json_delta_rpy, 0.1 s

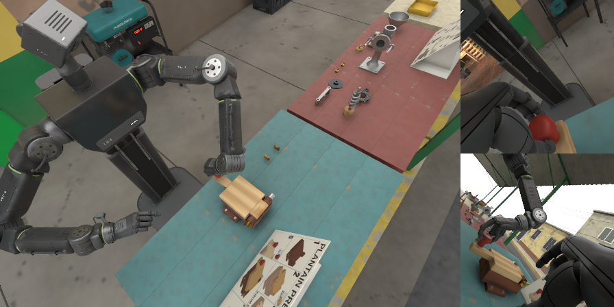R 430 -137 174, 31 59 -74, 35 65 67, 37, tips 13 5 105, 13 73 106, 5 37 62, -8 34 56, -18 33 50. L 446 151 118, 1 4 -100, 97 23 2, 28, tips 13 -19 104, 20 -59 105, 5 -59 105, -8 -36 47, -19 -35 42. Base. Camera 833 -84 923, -42 35 -84, 74 67 -9

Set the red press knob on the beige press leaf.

{"left": {"grip": 0.16}}
